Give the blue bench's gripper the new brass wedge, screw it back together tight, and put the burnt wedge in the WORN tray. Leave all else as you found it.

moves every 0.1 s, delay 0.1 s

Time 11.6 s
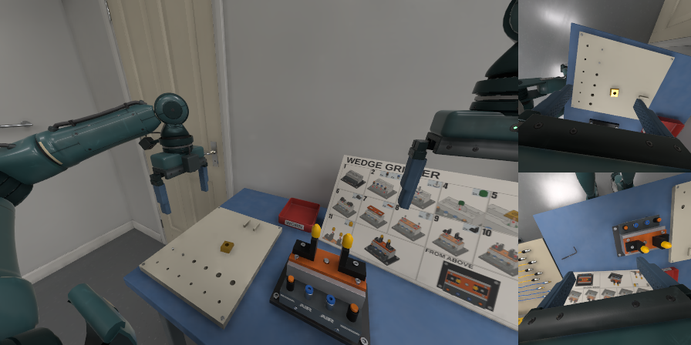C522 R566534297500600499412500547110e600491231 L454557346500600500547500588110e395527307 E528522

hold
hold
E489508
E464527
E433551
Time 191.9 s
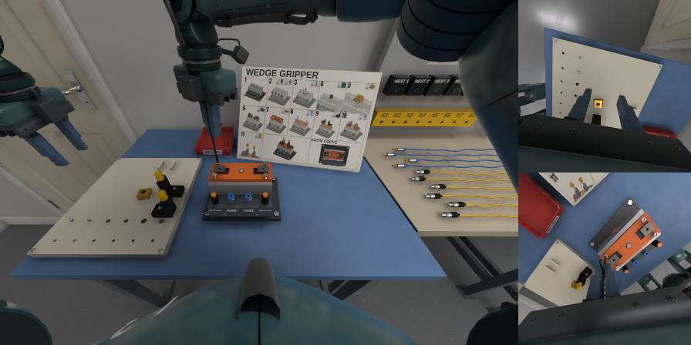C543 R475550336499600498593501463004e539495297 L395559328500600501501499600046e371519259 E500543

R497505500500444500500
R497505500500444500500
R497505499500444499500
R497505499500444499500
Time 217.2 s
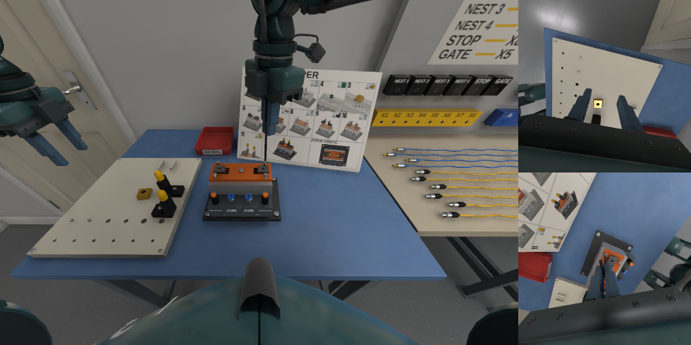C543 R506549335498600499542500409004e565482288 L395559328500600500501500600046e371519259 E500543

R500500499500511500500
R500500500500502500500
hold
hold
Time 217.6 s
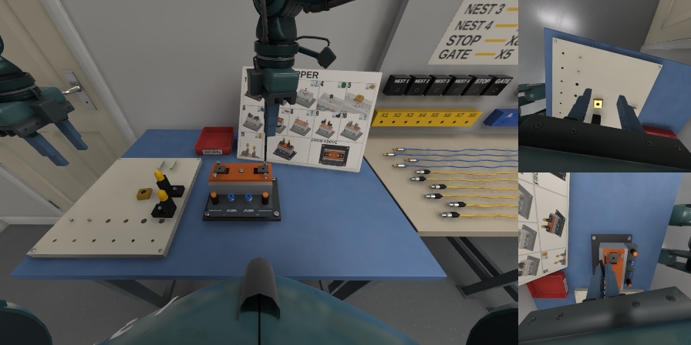C543 R506549335498600500523501403004e564481287 L395559328500600500501500600046e371519259 E500543

R501503500500503500500
R501506500500505500500
R501508500500502500500e498499500
R500507500500494500500
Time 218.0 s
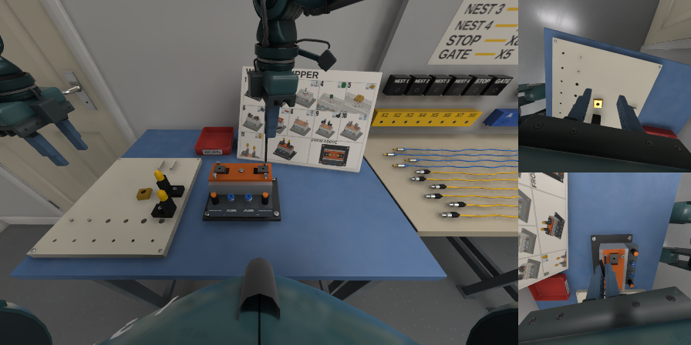C543 R506550335498600500519501402004e564481287 L395559328500600501501499600046e371519259 E500543

R500504502500474499500
R499501503500455499500
R499501503500446499500
R498501503500444500500
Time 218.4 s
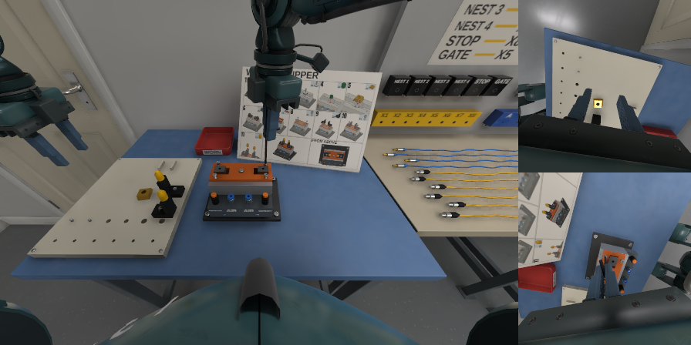C543 R506552335498600499561500421004e566486292 L395559328500600501501499600046e371519259 E500543

R498501502500444500500
R497501502500444500500e502512509
R497501501501444500500
R496501500501444500500
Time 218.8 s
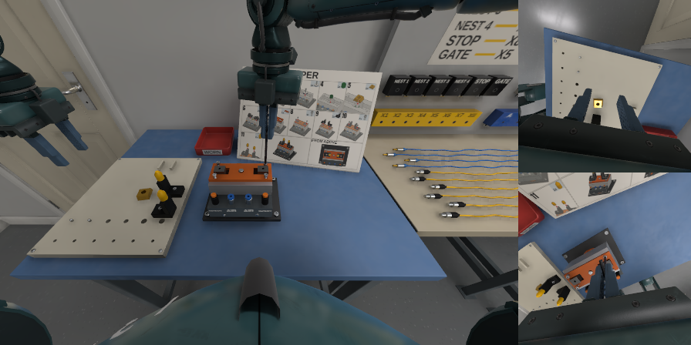C543 R505552336500600498600500492004e567492296 L395559328500600501501499600046e371519259 E500543

R497501499500444500500
R497501499500444500500
R497501498500444500500
R498501497500444500500e501509505
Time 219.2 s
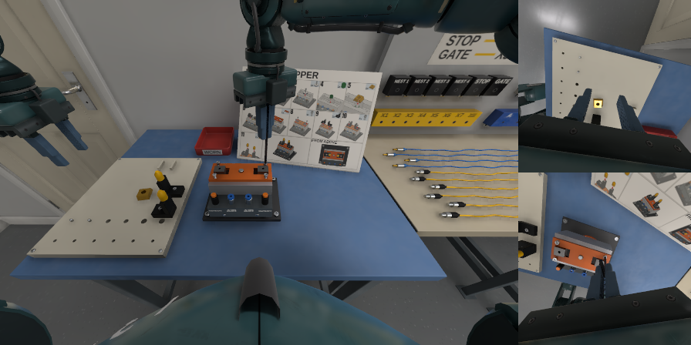C543 R503551335501600498573500569004e568497300 L395559328500600501501499600046e371519259 E500543

R499501497500444500500
R499501496500444500500
R500501496500444500500
R501501497500444500500
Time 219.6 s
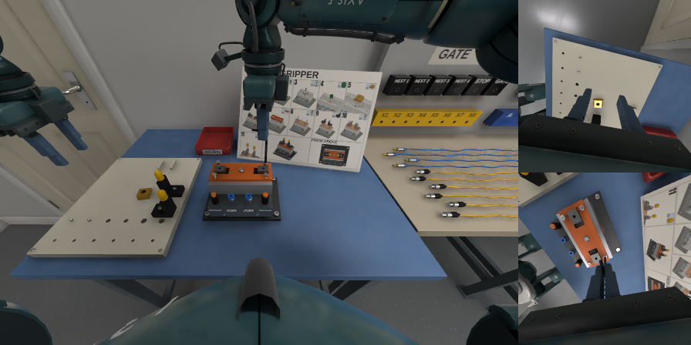C543 R502551334502600500498500600004e569501302 L395559328500600501501499600046e371519259 E500543

R502501497499444499500e505509504
R502501497500445499500
R503501497500445500500
R504501498500444500500
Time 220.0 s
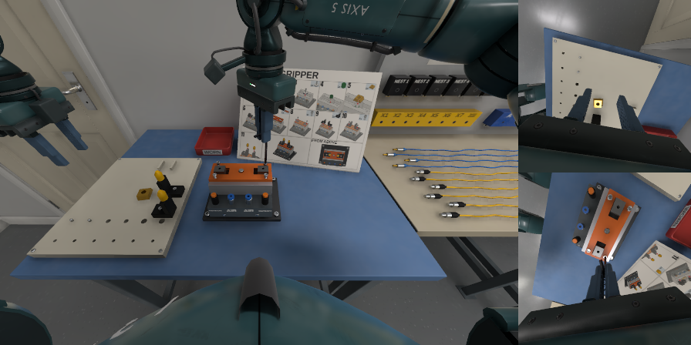C543 R503551333502600502424500565004e572506304 L395559329500600501501499600046e371519259 E500543

R504501499499444499500e505509503
R504501500500445499500e504507502
R503501500500445499500e503509503
R503501501500444499500
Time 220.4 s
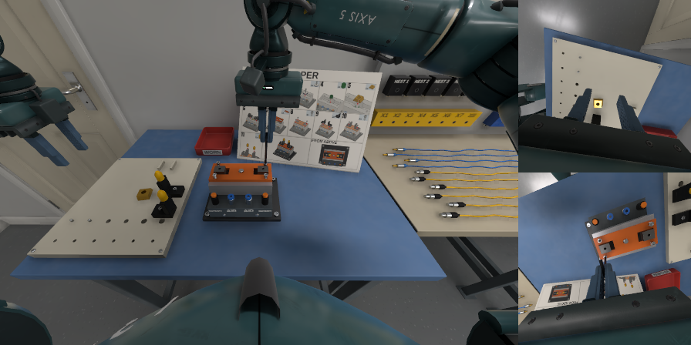C543 R505551332500600502401500488004e574510305 L395559328500600501501499600046e371519259 E500543

R503501502500444499500
R503500502500452500500
R501495500500491500500
R499489498500533500500e496487496
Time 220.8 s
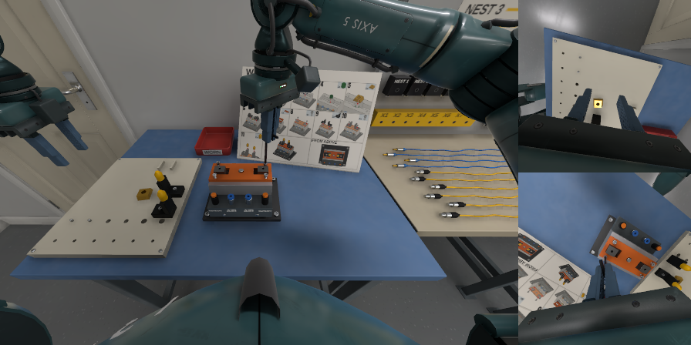C543 R506551333498600502433500426004e575513306 L395559328500600500501500600046e371519259 E500543

R497490498500552499500e495482494
R496496499500555500500e495487496
R496500500499555501500e496490497
R497500500500555501500e496490496
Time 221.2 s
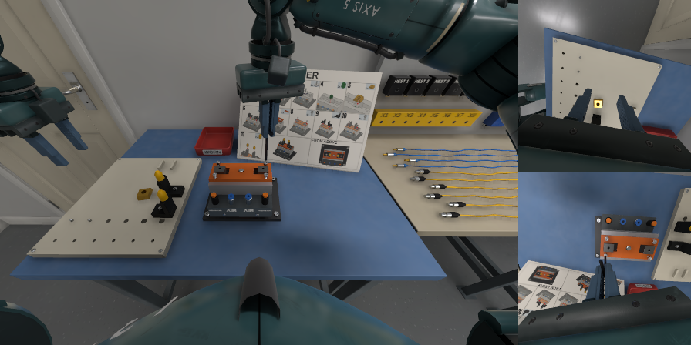C543 R505548332501600502400501492004e573507304 L395559328500600501501499600046e371519259 E500543

R497500501500555501500
R496500501500555501500
R497500502500556500500
R498500503500556500500e494488495
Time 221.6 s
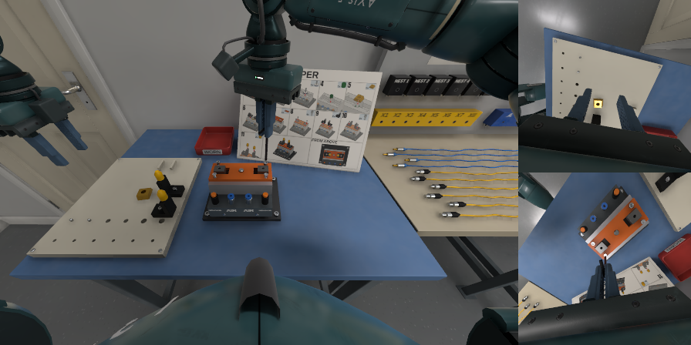C543 R503548333501600501427500568004e570503302 L395559328500600500501500600046e371519259 E500543

R498500503500555501500
R499499504500555501500
R500500504500555500500
R500500503500555500500e496489494
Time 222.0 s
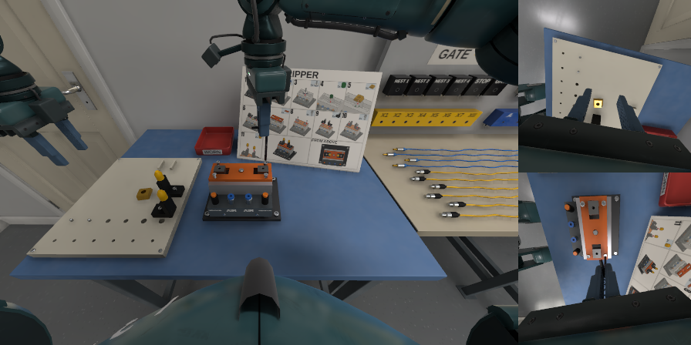C543 R503548334502600500502500600004e568499301 L395559328500600501501499600046e371519259 E500543

R501500503500556500500
R502499503500556501500
R503500503500555501500
R503500502500555500500e498487492
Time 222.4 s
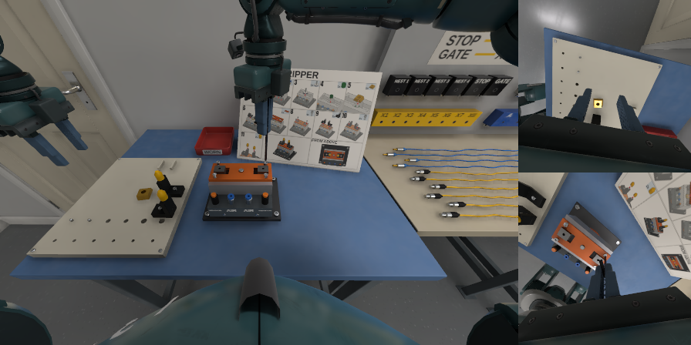C543 R503548335501600498575501566004e568494298 L395559328500600501501500600046e371519259 E500543

R503500501500555500500
R503500500500555500500
R504500500500556500500
R504499500500556500500e497486488
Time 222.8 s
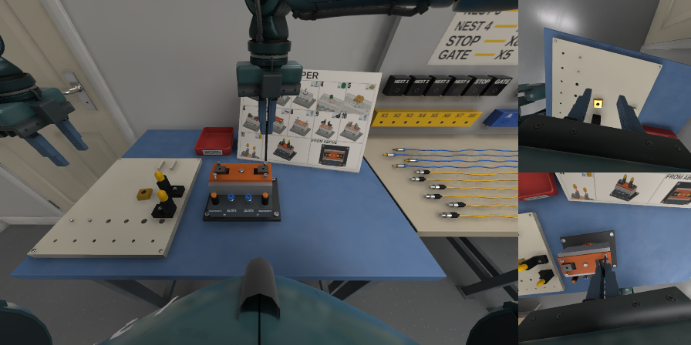C543 R505549336500600498599500488004e567489294 L395559328500600500501500600046e371519259 E500543

R503500499500555501500e496485487
R503500498500555501500
R502500497499555500500
R502500497499552500500
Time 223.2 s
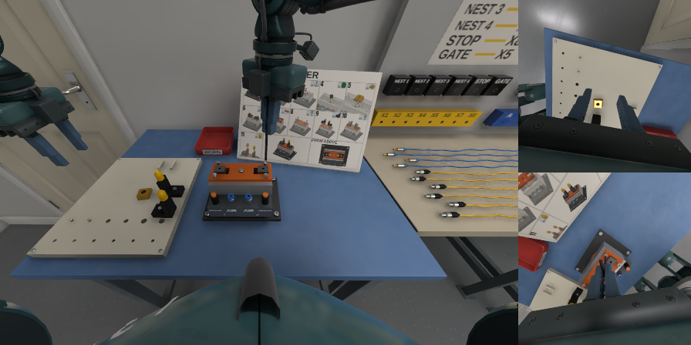C543 R506548335498600499558501419004e565483289 L395559328500600500501500600046e371519259 E500543

R501500498500533500500
hold
hold
R500500500500500500500
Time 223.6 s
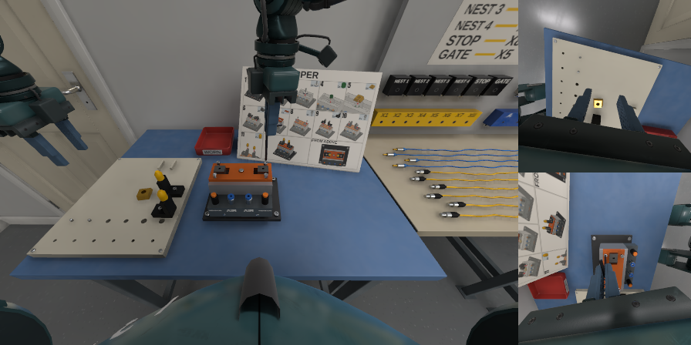C543 R506548335498600500522500403004e564481286 L395559328500600501501499600046e371519259 E500543

hold
R500500500500501500500
R500503500500505500500
R500506499500509501500
R500508499500505501500
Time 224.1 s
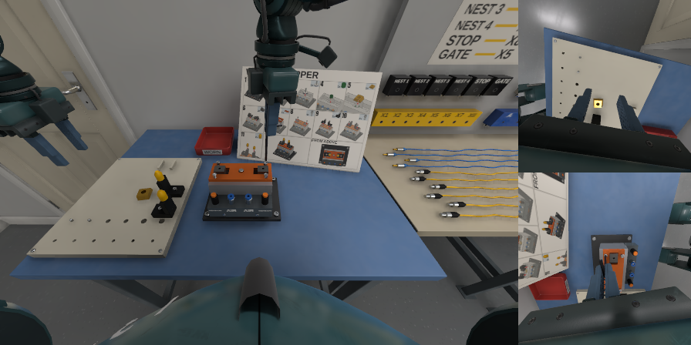C543 R506549335498600500517500401004e564480286 L395559328500600501501499600046e371519259 E500543

R500507500500495500500
R499504502500474500500
R499501503500455499500
R498501503500446500500e506514513
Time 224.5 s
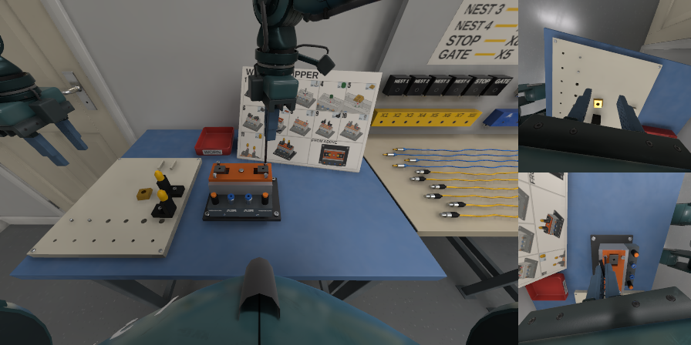C543 R506551335498600499539500408004e565484290 L395559328500600501501499600046e371519259 E500543

R498500503500444500500
R497500502501443500500
R497500501500443500500
R496500501500444500500
